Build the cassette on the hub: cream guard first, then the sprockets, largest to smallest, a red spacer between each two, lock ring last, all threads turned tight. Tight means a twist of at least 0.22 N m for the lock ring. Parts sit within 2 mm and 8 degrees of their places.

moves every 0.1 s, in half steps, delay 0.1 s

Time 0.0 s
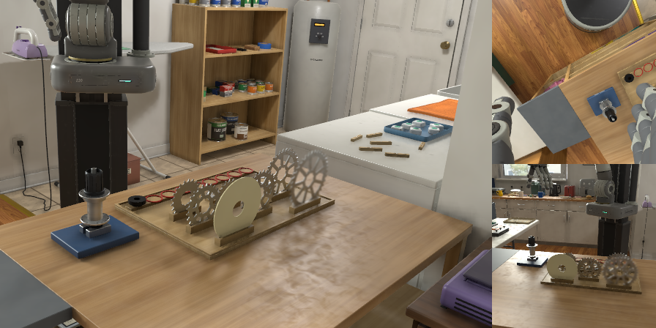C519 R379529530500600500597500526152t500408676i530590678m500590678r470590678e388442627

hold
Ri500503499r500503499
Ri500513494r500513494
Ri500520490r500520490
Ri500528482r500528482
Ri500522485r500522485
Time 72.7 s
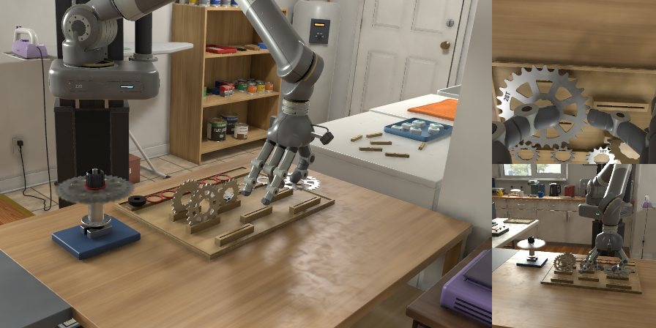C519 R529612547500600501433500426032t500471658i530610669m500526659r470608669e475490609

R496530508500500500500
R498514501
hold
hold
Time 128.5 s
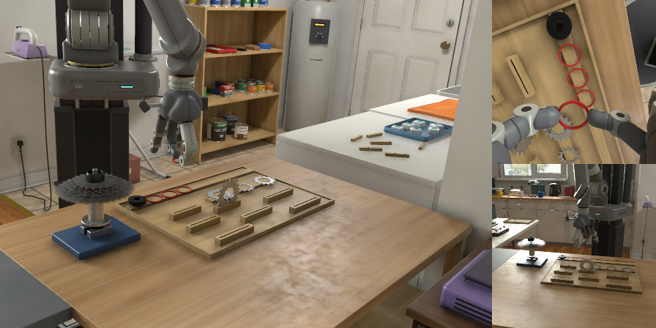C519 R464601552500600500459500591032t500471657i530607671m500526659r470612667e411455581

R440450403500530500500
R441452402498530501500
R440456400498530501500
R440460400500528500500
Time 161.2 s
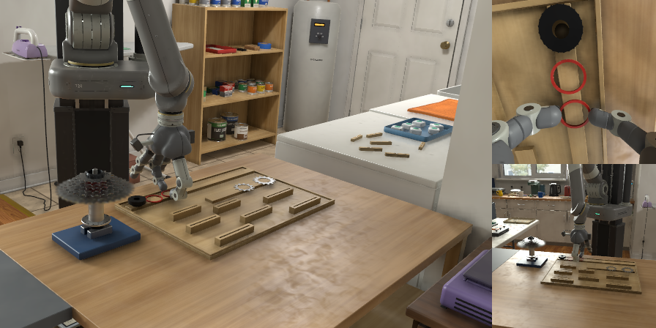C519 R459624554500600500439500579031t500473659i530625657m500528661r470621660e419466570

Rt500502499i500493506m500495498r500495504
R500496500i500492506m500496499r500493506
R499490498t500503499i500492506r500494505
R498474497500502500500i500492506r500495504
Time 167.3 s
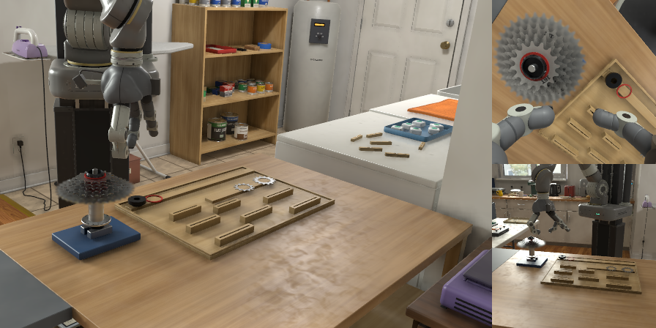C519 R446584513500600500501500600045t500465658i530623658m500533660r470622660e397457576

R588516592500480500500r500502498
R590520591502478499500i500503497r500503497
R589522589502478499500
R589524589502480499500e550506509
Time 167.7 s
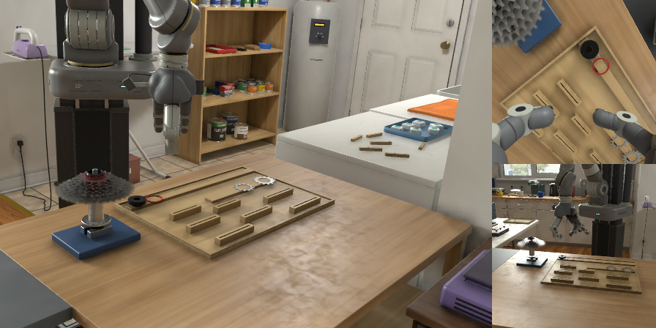C519 R465588533500600500485500599045t500465658i530622660m500533660r470622660e406455580

R587526590500480500500r500504496
R588528592500478500500
R589530589502478499500
R587534586502480499500r500504496
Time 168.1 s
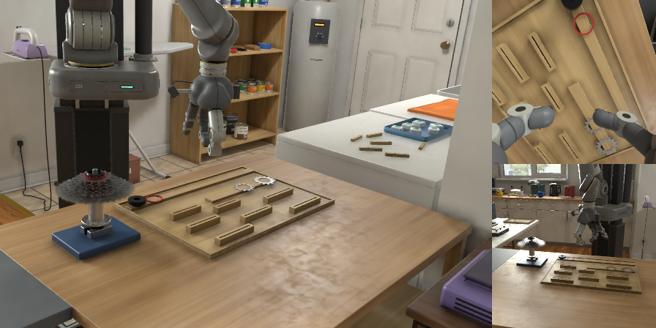C519 R485594553499600500470500595045t500465658i530622659m500533660r470622660e418457582

R588536587499480498500
R586538589499478498500
R585544587500480497500
R580550583502480499500
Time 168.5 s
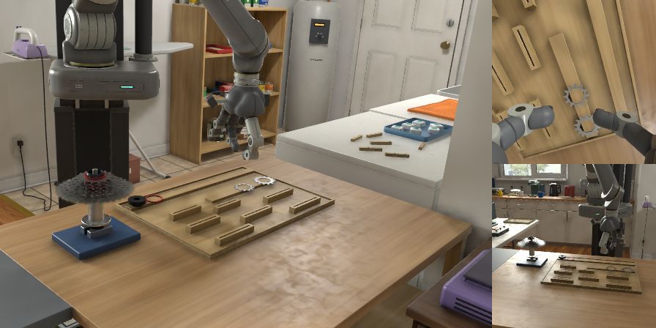C519 R504602572500600500455500589045t500465658i530622659m500533660r470622660e432463582

R569556571500480500500
R557560558499484498500
R536550534500490497500
R515534514500494497500
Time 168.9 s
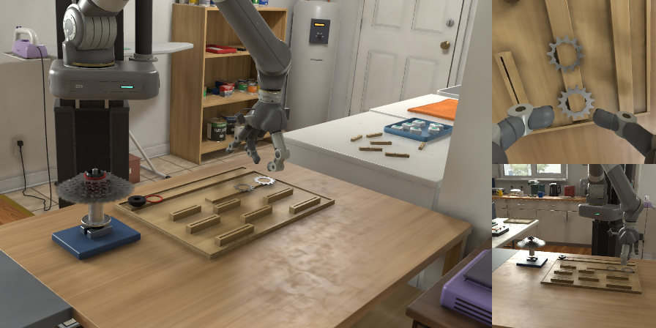C519 R518615587499600500444499583045t500465658i530622659m500533660r470622660e449474583

R502516503
hold
hold
hold
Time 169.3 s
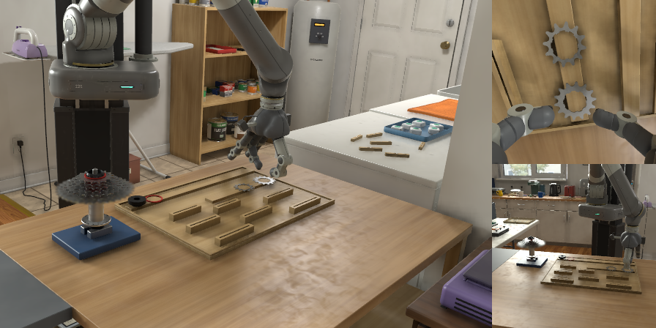C519 R520618588500600500442500582045t500464658i530622659m500533660r470622660e452477583

hold
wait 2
R499498498
hold
hold
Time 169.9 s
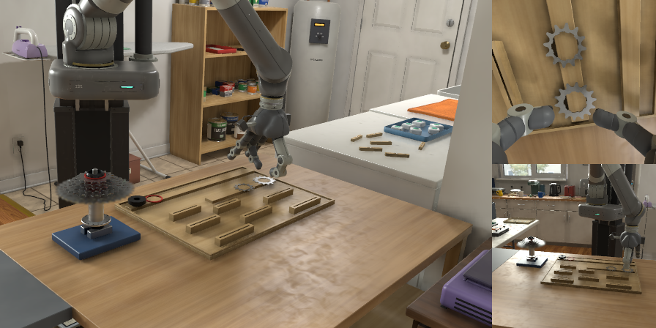C519 R519618588500600500443500582045t500464658i530622659m500533660r470622660e452477583

hold
R500502500t500496506m500507509
R498504501t500493509
R497508500m500506507
R497512500
R498516501t500496503
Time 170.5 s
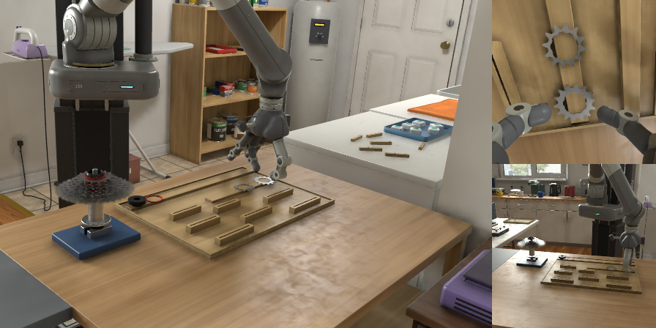C519 R519619588500600500443500582058t500459665i530622659m500540669r470622660e452477583

R498518501500502500500t500499500
R498516501
R500510500t500502498
R500504500t500501499
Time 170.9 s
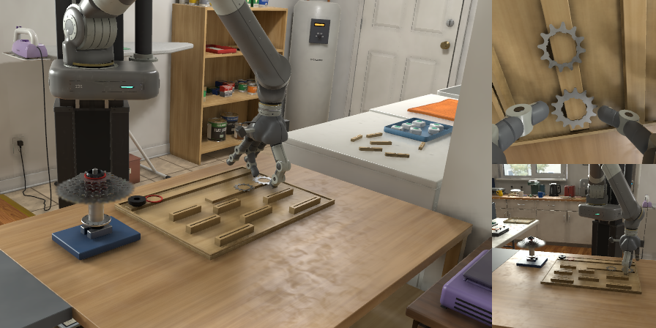C519 R519623588500600500443500582061t500456668i530622659m500541669r470622660e454479582

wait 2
R500500500
R500502500
hold
R500502503
hold
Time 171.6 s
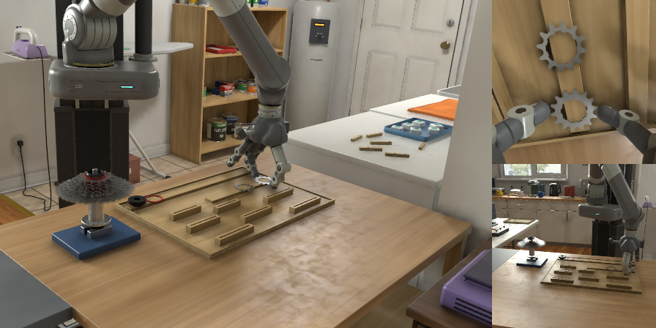C519 R519623588500600500443500582060t500457667i530622659m500541669r470622660e454480582

R500502500
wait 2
Rt500502498i500502498m500496494r500503497
Rt500512491m500488491
Rm500488492
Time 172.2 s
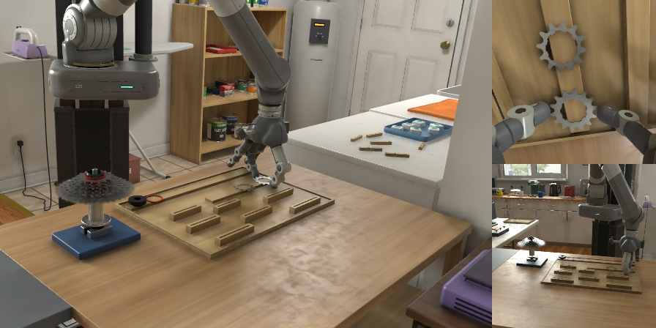C519 R519624588500600500443500582059t500458666i530622659m500540668r470622660e454480582

Rt500505499m500500502r500503497
Rt500498504i500501499m500498501r500501499
Rt500498503i500496503m500497500r500496503
Ri500493505r500494505
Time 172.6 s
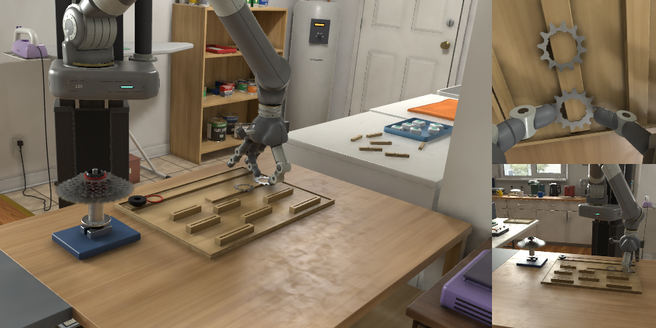C519 R519623588500600500443500582046t500465662i530620661m500534664r470620661e454479582

R498502501i500493505m500496498r500494505
R497494500t500501499i500497502m500496497r500496503
R495478496i500500499m500496497r500497502
R490460490500504500500t500503498i500502499m500496497r500497502
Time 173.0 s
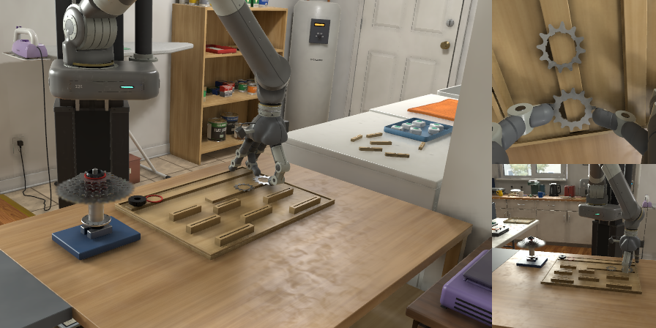C519 R518622588500600500443500582047t500462663i530608670m500533662r470612667e454479582

R472442471500510500500t500503497
R452432448500514500500t500505495m500494497r500497502
R434434429501516502500
R422442420501518502500
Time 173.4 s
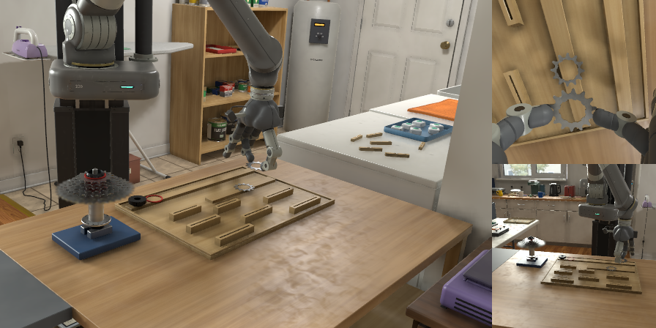C519 R511609580501600500450501586048t500462660i530608670m500533661r470609669e444470582

R416448415501520502500
R415452413500520500500
R414456411500520500500e432466504
R414460411501520502500
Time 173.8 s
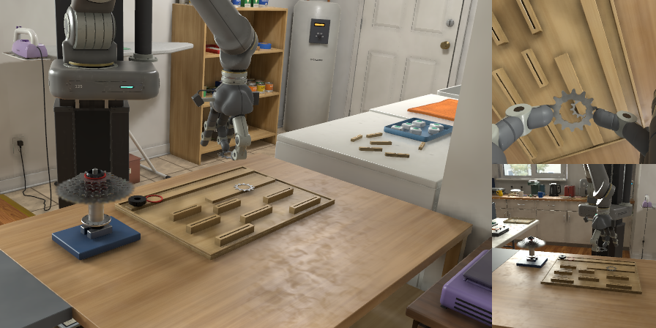C519 R493598561501600500463500593048t500462659i530609670m500534661r470608670e426461580

R415462410501520502500
R413464410500520503500
R412466408500520503500
R413468410500520500500
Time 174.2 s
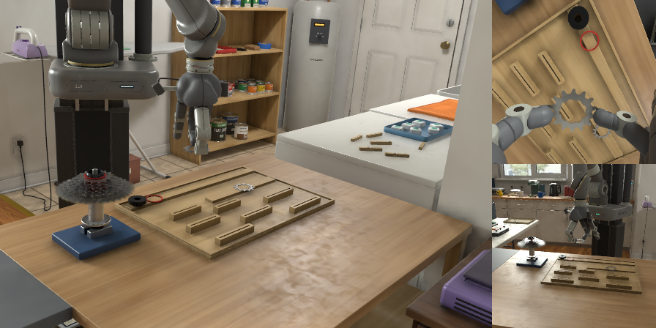C519 R473590541500600500478500598048t500462659i530609670m500534661r470608670e413456581

R413470410500520500500
R412474408500520503500
R412478408500518503500
R412482408500518500500
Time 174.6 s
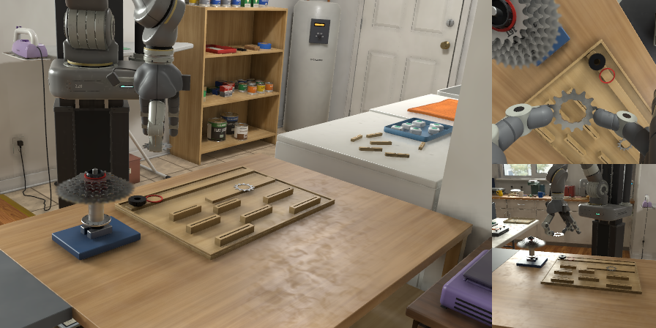C519 R454583521500600500493500600048t500462659i530609670m500534661r470608670e403455580

R412490408500520500500
R417500412498520501500
R431516429498516501500
R450528449498512501500
